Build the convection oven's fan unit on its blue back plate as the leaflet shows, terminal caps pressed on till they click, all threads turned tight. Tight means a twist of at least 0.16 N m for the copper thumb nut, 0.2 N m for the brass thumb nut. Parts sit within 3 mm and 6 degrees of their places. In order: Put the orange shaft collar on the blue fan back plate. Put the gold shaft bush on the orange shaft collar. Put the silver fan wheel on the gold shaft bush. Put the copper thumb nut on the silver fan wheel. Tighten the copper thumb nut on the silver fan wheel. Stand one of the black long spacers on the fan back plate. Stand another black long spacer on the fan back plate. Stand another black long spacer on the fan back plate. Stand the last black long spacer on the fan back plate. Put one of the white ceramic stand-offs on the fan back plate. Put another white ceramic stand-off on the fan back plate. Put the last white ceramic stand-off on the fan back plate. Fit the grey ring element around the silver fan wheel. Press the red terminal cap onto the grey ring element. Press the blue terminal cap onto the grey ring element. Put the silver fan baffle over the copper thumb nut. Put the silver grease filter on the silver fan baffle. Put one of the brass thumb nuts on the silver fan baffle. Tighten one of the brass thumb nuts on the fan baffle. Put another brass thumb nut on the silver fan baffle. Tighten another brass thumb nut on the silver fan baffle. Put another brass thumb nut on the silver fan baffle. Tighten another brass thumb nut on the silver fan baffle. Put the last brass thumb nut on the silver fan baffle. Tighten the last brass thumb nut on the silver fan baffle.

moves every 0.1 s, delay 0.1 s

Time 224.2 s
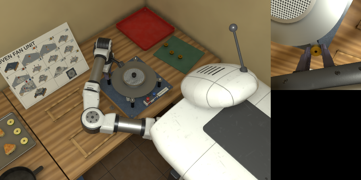C555 R466793478500600500474500403026e457749389

R500499499500555500527
R500499499500514500500
R500499499500468500500
R500499500500442500500
R500500501500437500500
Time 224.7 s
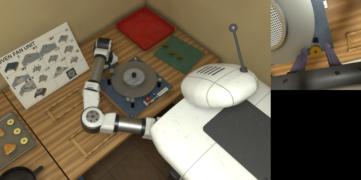C555 R466792478500600500425500433050e458746389

R500500500500436500500
R500500500500436500500
R500500500500436500500
R500500500500436500500
R500500500500436500500
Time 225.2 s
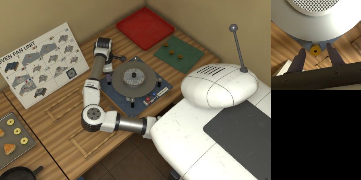C555 R466792478500600500528500404053e459741388

R500500500500437500500
R500500500500437500500
R500500500500436500500
R500500500500436500500
R500500500500436500500
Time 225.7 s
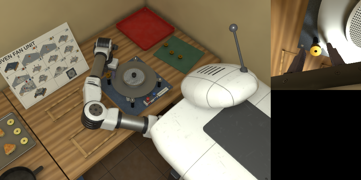C555 R466792478500600499599500483053e461734388

R500499500500437500500e500499499
R500499500500437500500
R500500500500436500500e500500499
R500500500500436501500e499503500
R500500500500436500500
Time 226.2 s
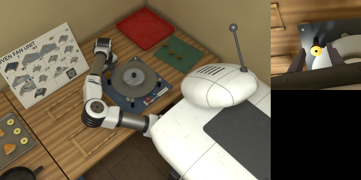C555 R466792478500600500558500582053e462730388

R500500500500437500500e499502500
R500500500500436500500e500500500
R500500500500436500460
R500500500500436500460
R500500500500441500460
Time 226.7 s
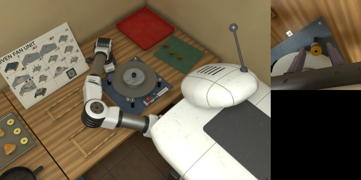C555 R466792478500600500451500587053e462730388

R500500500500462500460
R500500500500484500464
R500500500
hold
hold
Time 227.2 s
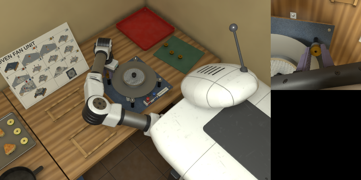C555 R466792478500600500412500547025e464725388

hold
R500500500500525500500
R500500500500550500500
R500500500500563500500
R500500500500563500500e493520500
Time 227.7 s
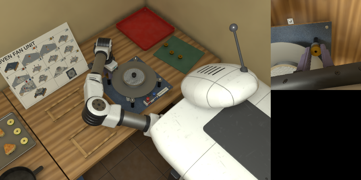C555 R466792478500600500432500573024e463728388

R500500500500564500500
R500500500500564500500
R500500500500564500500
R500500499500564500500
R500500499500564500500
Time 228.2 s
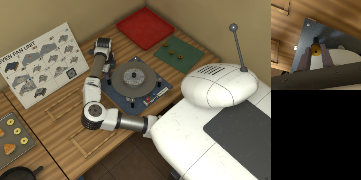C555 R466792478500600500537500593024e460736388

R500500499500563500500
R500500499500563500500
R500500499500564500500
R500500499500564500500
R500500499500564500500e498513502
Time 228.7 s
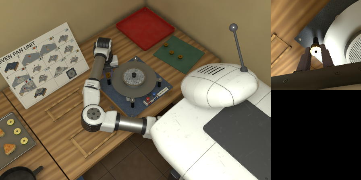C555 R466792478500600500600500507024e458742388

R500500499500564500500
R500501499500564500500
R499501499500563500500
R499501499500563500500
R499501499500564500500e500501499
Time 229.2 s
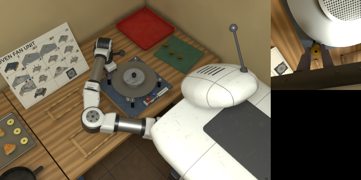C555 R466792478500600500550500413024e458748389

R499501499500564500500e501493499
R499501499500564500500
R499501499500563500500
R499501499500563500500
R499501500500556500529
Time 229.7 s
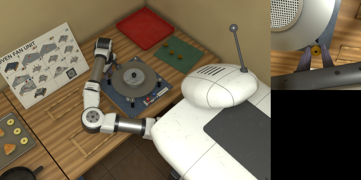C555 R466792478500600500443500418024e458748389

R499501500500514500500
R499501500500468500500
R500501500500442500500
R500500500500437500500
R500499500500436500500
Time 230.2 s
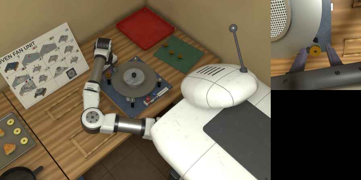C555 R466793478500600500442500419053e458748389

R500499500500436500500
R500500500500436500500
R500500500501436500500
R500500500501436500500
R501500500500436500500
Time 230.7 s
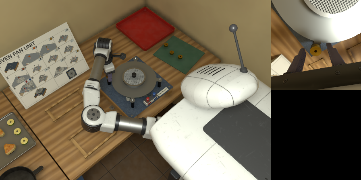C555 R466793478500600499538499408053e459743388

R500500500500437500500
R500500500500437500500e502491499
R500500500500436500500
R500500500500436500500
R500499501501437500500
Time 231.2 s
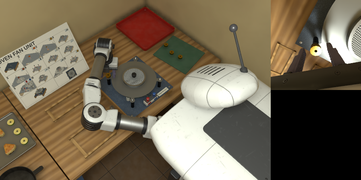C555 R466793478500600499600500506053e460737388

R500500500500437500500
R500500500500436500500
R500500500500436500500e501496500
R500499500500436500500e500499499
R500500500500437500500e500500499
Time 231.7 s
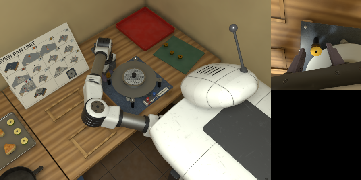C555 R466793478500600500538501592053e462730388

R500500500500436500500e499503500
R501500500500436500460
R500500500500436500460
R500500500500441500460
R500500500500462500500
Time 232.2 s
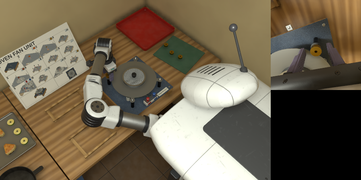C555 R466793478500600500442500581053e462729388

R500500500500484500460
R500500500500497500465
hold
hold
hold
R500500500500525500500
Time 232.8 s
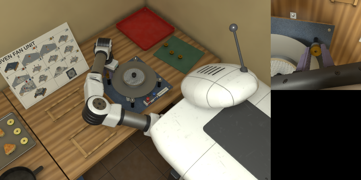C555 R466793478500600500412500547026e463726388

R500500500500550500500
R500500500500563500500e492522499
R500500500500563500500
R500500500500563500500
R500500500500564500500
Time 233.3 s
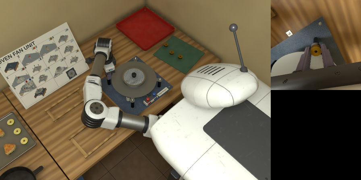C555 R466793478500600500470500596025e461733388

R500501500500564500500
R500501499500564500500
R500501499500564500500
R500501499500564500500
R500501499500563500500
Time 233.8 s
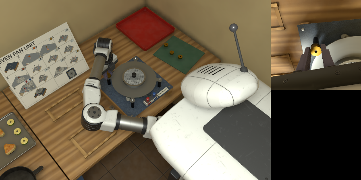C555 R466793478500600500574500568025e459740388

R500501499500563500500
R500501499500564500500
R500501499500564500500e498513502
R500501499500564500500
R500501499500564500500
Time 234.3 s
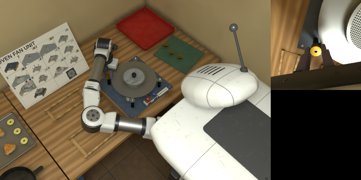C555 R466793478500600500593500463025e458745389

R499501499500564501500
R499501499500563501500
R499501499500563500500e500498499
R499501499500564500500e501493500
R499501499500564500500
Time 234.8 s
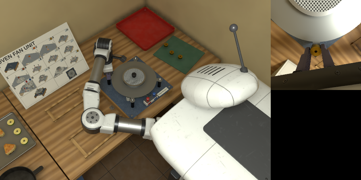C555 R466793478500600500507500400025e458749389

R499501499500564501500
R499501499500564500500
R499501499500555500527
R500501499500514500500
R500501500500468500500
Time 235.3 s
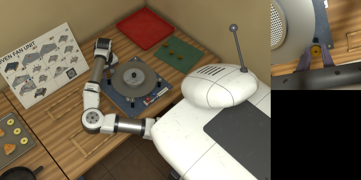C555 R466793478500600500415500447025e457750389

R500501500500442500500
R500500500500436500500
R500500500500436500500
R500500500500436500500
R500499500500436500500
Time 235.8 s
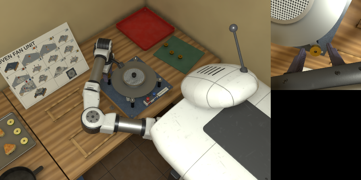C555 R466793478500600500483500401052e458746389

R500499500500436500500
R500500500500437500500
R500500500500437500500
R500500500500436500500e501493498
R500499500501436500500
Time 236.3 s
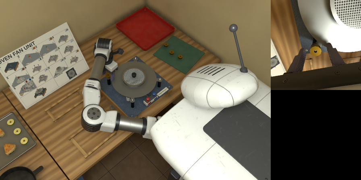C555 R466793478500600499581500442052e459740388

R500500500501436500500
R500501500500437500500
R500500501500437500500
R500500501500436500500
R500499500500436500500
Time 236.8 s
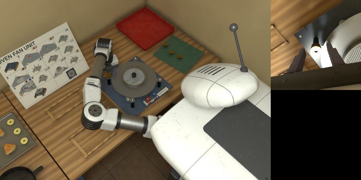C555 R466793478500600500593500538052e460735388

R500500500500436500500e503492499
R500500500501437500500e501498499
R500500500500437500500
R500499500500436500500e499502500
R500500500500436500460
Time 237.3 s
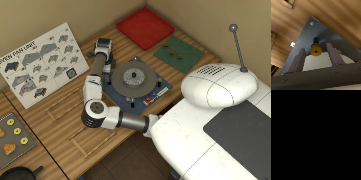C555 R466793478500600500495500600052e462730388

R500501500500436500460e501497500
R500500500500441500460
R501500500500461500500
R500500500500484500500
hold
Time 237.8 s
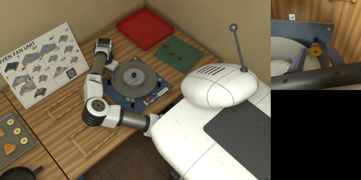C555 R466793478500600500413500550052e463728388

R500500500
R500500500500500500460
R500500500500500500464
hold
hold
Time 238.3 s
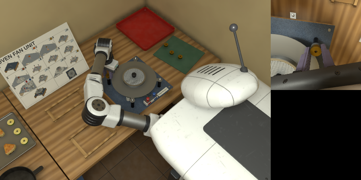C555 R466793478500600500412500547026e463727388

R500500500500525500500
R500500500500550500500
R500500500500563500500
R500500500500564500500
R500500500500564500500
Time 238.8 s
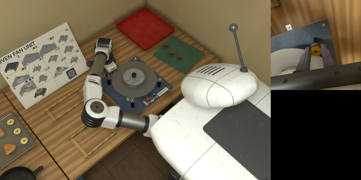C555 R466793478500600500450500587026e461731388

R500500500500563500500
R500500499500563500500
R500500499500564500500
R500500499500564500500e496517500
R500500499500564500500
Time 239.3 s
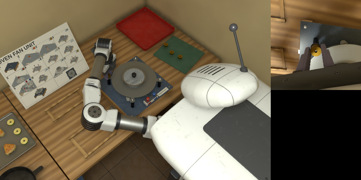C555 R466793478500600500556500583026e459738388

R500500499500564500500
R500500499500564500500
R500500499500563500500
R500500499500563500500
R500500499500564500500
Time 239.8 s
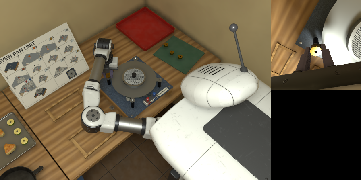C555 R466793478500600500600500496026e458745388

R500500499500564501500
R500500499500564501500
R499500499500564500500
R499500499500564500500e501495501
R499500499500563501500
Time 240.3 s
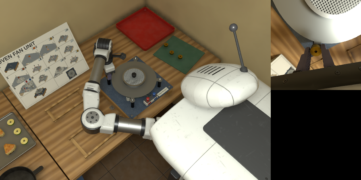C555 R466793478500600500529500404026e457749389

R499500499500563501500
R500500499500564500500
R500500499500564500500
R500500499500556500527
R500499499500516500500
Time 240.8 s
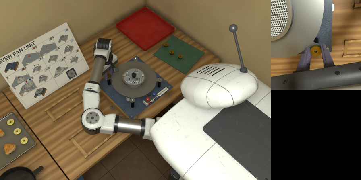C555 R466793478500600500426500432026e457750389

R500499499500472500500
R500500500500446500500
R500500500500441500500
R500500500500440500500
R500500500500441500500
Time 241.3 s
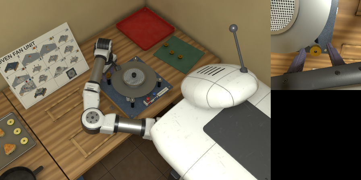C555 R466793478500600500456500410053e458748389

R500500500500441500500
R500500500500441500500
R500500500500441500500
R500500500500441500500
R500500500500441500500
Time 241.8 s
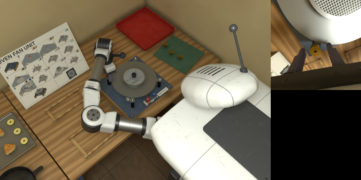C555 R466793478500600499556500417053e458743388

R500500501501441500500
R500499501501441500500
R500500500500441499500
R500500500500441500500e502491499
R500500500500441500500
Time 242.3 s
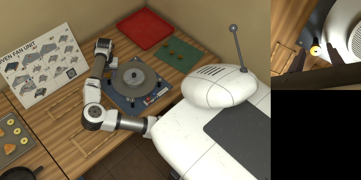C555 R466793478500600500600500506053e460737388

R500500500500441500500
R500500500500441500500
R500500500500441500500
R500500500500441500500e501497499
R500499500500441500500e499502499
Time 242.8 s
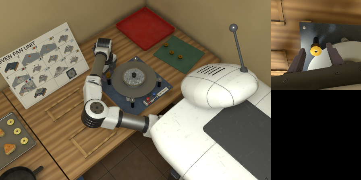C555 R466793478500600500554500584053e462731388

R500500500500441500460
R500500500500441500460e500500500
R500500500500444500460e500501500
R500501500500464500500
R500499500500485500500
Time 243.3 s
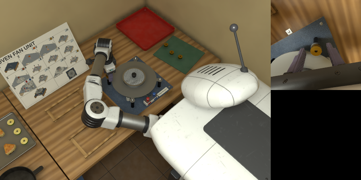C555 R466793478500600500447500585052e462731388

R501500500500498500462
R500500500500500500500
hold
hold
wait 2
R500500500500524500500
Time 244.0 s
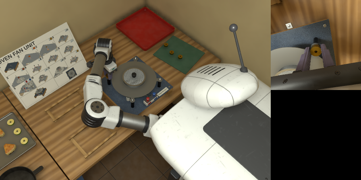C555 R466793478500600500436500577026e462730388

R500500500500547500500
R500500500500559500500
R500500500500560500500e495517500
R500500500500560500500
R500500499500560500500
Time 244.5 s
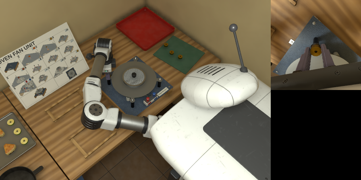C555 R466793478500600500494500600026e460736388

R500500499500560500500
R500500499500560500500
R500500499500560500500
R500500499500560500500
R500500499500560500500
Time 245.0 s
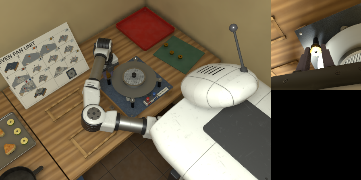C555 R466793478500600500589500545026e459742388

R500500499500560500500
R500500499500560500500e498512501
R500500499500559500500
R500500499500559500500
R499500499500560500500
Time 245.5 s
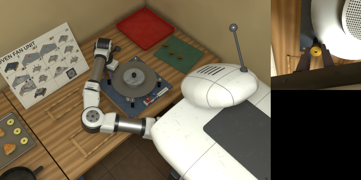C555 R466793478500600500583500445026e458747389

R499500499500560500500
R499500499500560500500e500499499
R499500499500560500500e501492498
R499500499500556500500
R499500499500537500500
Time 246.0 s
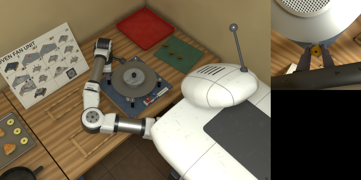C555 R466793478500600500493500400026e458748389

hold
R500500499500503500500
hold
hold
R500500499500511500500
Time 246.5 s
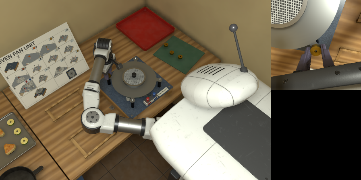C555 R466793478500600500461500408025e458748389

R500500499500523500500
R500500499500530500500
R500500499500529500500
R500500499500520500500
hold
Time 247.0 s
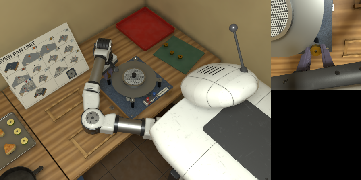C555 R466793478500600500435500424024e457750389

hold
hold
R500500499500502500511
hold
hold
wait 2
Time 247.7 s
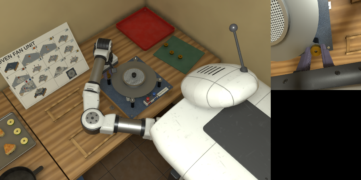C555 R466793478500600500426500433024e457750389

hold
hold
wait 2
R500492501
R502482502500499500503e502484502
R510472508500497500500e505472510
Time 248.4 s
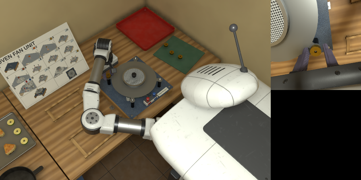C555 R466793478500600500426500433035e457749389

R520467514500494501500e509461515
R531472523500487500500e511464524
R539481529500479500500
R543492532500471500500
R544499532500465500500e511493539
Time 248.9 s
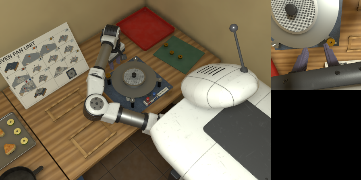C555 R477779487500600500439500421038e462734398

R543504532500462499500
R543507532500461499500
R542509531500461500500
R543510531501461500500
R542512531501460500500
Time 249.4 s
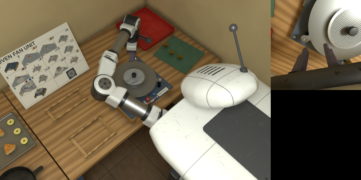C555 R499781503500600499499499400038e469730418

R542514531500460500500
R541515530500460500500e522505538
R541516530501461500500
R541518530501461500500
R541519530501461500500
